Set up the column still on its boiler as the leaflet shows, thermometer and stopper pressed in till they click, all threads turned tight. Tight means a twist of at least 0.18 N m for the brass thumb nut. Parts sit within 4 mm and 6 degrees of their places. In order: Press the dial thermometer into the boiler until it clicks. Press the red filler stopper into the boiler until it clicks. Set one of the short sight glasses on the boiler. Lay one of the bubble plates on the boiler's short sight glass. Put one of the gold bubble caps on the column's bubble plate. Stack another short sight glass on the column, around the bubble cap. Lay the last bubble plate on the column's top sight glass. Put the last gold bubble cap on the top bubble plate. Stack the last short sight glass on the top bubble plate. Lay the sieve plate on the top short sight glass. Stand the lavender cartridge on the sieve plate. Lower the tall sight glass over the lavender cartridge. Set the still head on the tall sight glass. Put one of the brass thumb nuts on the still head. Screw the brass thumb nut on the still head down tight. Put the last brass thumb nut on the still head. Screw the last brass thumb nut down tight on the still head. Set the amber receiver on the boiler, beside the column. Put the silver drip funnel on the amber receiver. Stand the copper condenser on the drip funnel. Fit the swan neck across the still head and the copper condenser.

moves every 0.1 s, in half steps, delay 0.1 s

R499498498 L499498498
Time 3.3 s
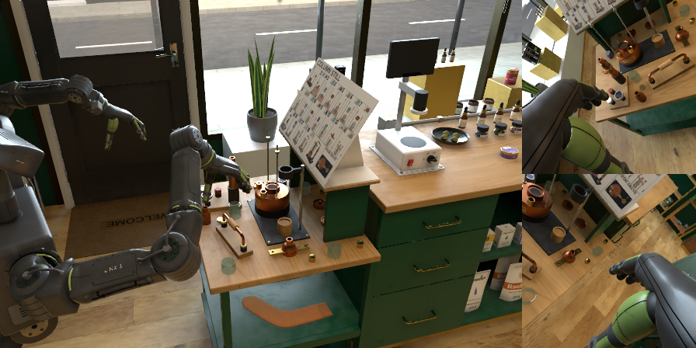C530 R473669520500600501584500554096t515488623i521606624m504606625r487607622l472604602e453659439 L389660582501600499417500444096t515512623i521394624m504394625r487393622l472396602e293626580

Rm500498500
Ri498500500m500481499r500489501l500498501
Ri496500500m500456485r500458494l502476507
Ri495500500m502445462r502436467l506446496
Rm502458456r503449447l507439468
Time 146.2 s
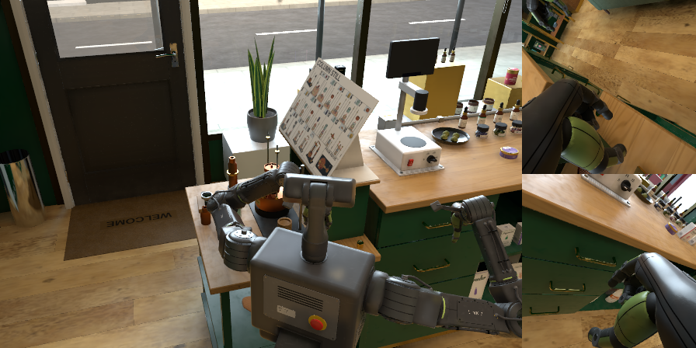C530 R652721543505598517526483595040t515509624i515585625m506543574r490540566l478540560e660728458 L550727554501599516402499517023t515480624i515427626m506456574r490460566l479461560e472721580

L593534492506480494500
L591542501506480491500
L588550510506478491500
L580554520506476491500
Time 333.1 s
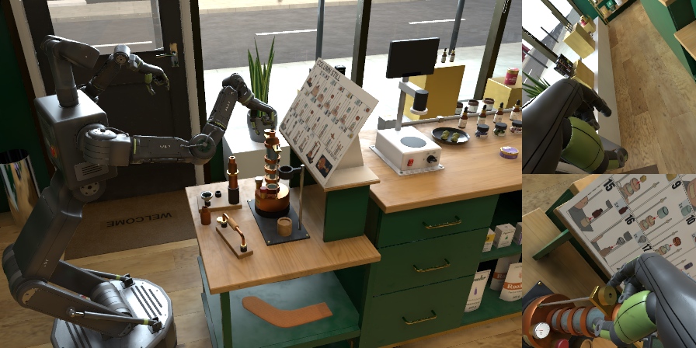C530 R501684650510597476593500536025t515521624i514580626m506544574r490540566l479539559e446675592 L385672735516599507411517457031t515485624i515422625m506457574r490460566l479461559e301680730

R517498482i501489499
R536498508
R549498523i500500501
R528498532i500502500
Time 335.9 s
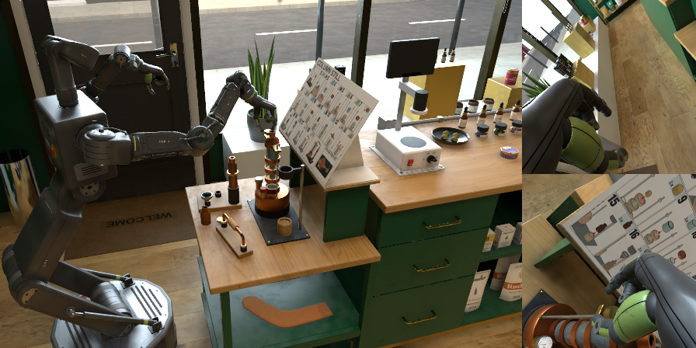C530 R501684657510597476593499536018t518525624i515572625m506544574r490540566l479539559e445672598 L385672735515599507411517457031t515485624i515422625m506457574r490460566l479461559e301680730

R497496459
R507498460t498497501
R503500457i499494500
R507500467i499491499
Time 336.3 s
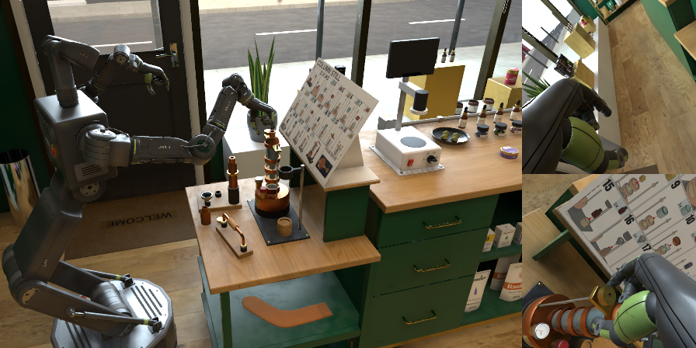C530 R501684650510597476593499536026t515521625i515580626m506544574r490540566l479539559e446675592 L385672735516599507411517457031t515485624i515422625m506457574r490460566l479461559e301680730

R513498480i500489499
R512498492i501492499
Ri500499500
Ri500502501
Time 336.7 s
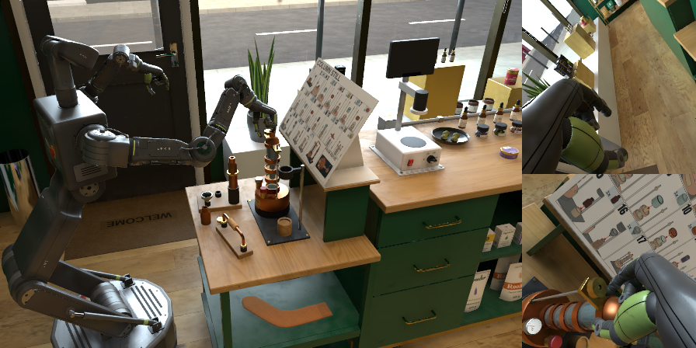C530 R503684648509597476593500535021t515521625i515569625m506544574r490540566l479539559e447674591 L385672735516598507411517457031t515485624i515422625m506457574r490460566l479461559e301680730

hold
R503498498i500502500
R524498508
R543498522
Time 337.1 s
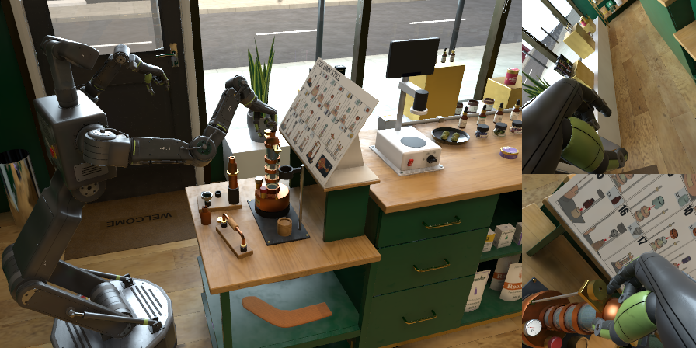C530 R504684648509597476594500535022t515521625i515572626m506544574r490540566l479539559e447674591 L385672735516598507411517457031t515485624i515422625m506457574r490460566l479461559e301680730

R527496530
R500496533
R490496535
R493496538t506505499
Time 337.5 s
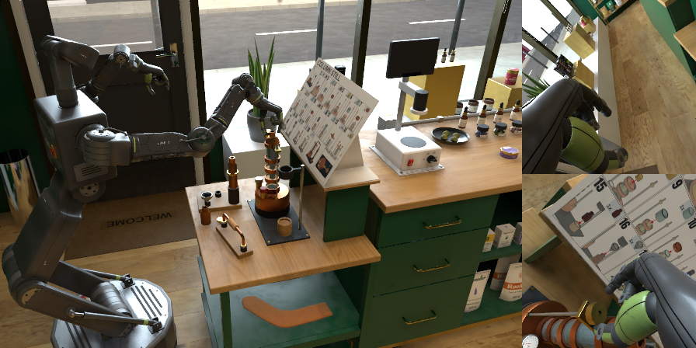C530 R508684655509597476594501535030t509513625i515572625m506544574r490540566l479539559e445668599 L385672734516598508411517457031t515485624i515422625m506457574r490460566l479461559e301680730

R488496529t507510499
R479496516t507514499
R463498491t504513499
R452500467t500502500
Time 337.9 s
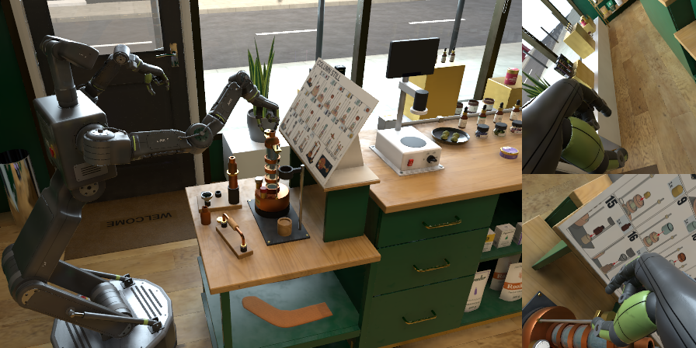C530 R504684659510597476593500536019t517524624i515572625m506544574r490540566l479539559e444670600 L385672735516599507411517457031t515485624i515422625m506457574r490460566l479461559e301680730

R470498457t498498500e513526461
R495498460
R505498461
R503500460t499499500i499493499
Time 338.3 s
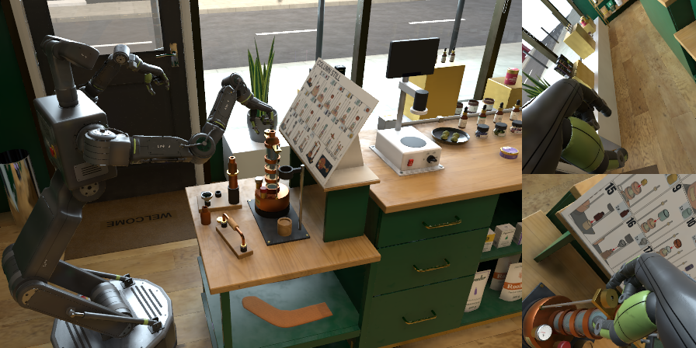C530 R501684652510597476593499536025t515522624i515580626m506544574r490540566l479539559e446674593 L385672735516599507411517457031t515485624i515422625m506457574r490460566l479461559e300680730

R509500466i500490499
R519498481i500488499
R537498505i501492499
R549498523i500499500
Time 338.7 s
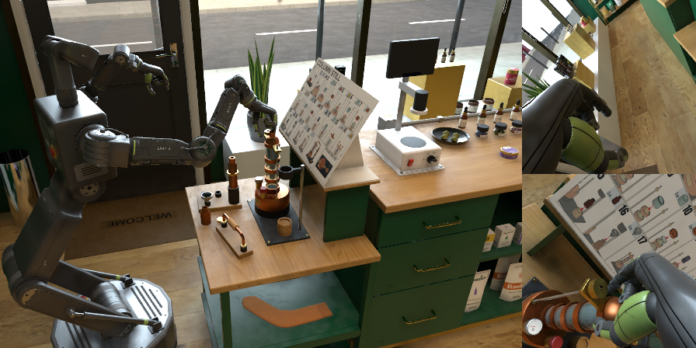C530 R505684648509597476594500535020t515522624i515569625m506544574r490540566l479539559e447673592 L385671734516598508411517457031t515485624i515422625m506457574r490460566l479461559e300680730

R528498532i500503500
R500498533
R491496534t503501500
R493496538t507504500
